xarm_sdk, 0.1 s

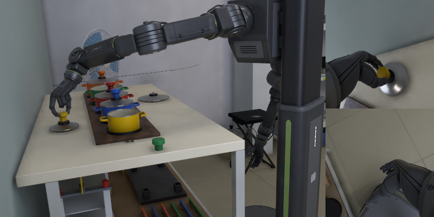R 276 -276 441, 27 72 -64, 10 -68 -73, 81, tips 13 -10 103, 18 89 104, 3 90 105, -11 90 102, -24 88 86. L 456 682 911, -1 1 -100, 7 -100 -1, 28, tips 12 -19 104, 19 -60 105, 5 -60 105, -9 -36 47, -19 -35 43. Base. Camera -590 1228 1177, 69 -69 -24, -72 -70 -6
right.set_servo_cartesian([275.8, -275.9, 441.5, -131.0, -14.5, -8.0])
right.set_gripper_position(850)
right.move_thumb(12.5, -10.4, 103.3)
right.move_index(17.7, 89.0, 104.3)
right.move_middle(3.3, 89.7, 105.3)
right.move_ring(-10.5, 89.9, 102.2)
right.move_little(-23.7, 87.9, 85.7)
left.set_servo_cartesian([455.8, 682.3, 910.6, -179.7, 0.4, 3.8])
left.set_gripper_position(295)
left.move_thumb(12.3, -19.2, 104.3)
left.move_index(19.5, -59.9, 105.3)
left.move_middle(4.7, -59.6, 105.0)
left.move_ring(-9.0, -36.1, 47.2)
left.move_little(-18.6, -35.4, 43.1)
base.move(0.0, 0.0, 0.0)

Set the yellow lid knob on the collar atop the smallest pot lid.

right.set_servo_cartesian([275.6, -275.9, 441.6, -131.0, -14.6, -8.0])
right.move_index(17.8, 89.0, 104.3)
right.move_ring(-10.6, 89.9, 102.2)
left.set_servo_cartesian([455.6, 683.0, 908.7, -179.9, 0.0, -12.5])
left.set_gripper_position(135)
left.move_thumb(14.3, -40.5, 98.2)
left.move_index(18.6, -47.1, 102.2)
left.move_middle(4.6, -49.7, 101.9)
left.move_ring(-9.1, -36.3, 47.1)
left.move_little(-18.2, -35.5, 43.1)
base.move(0.1, -0.1, 0.0)
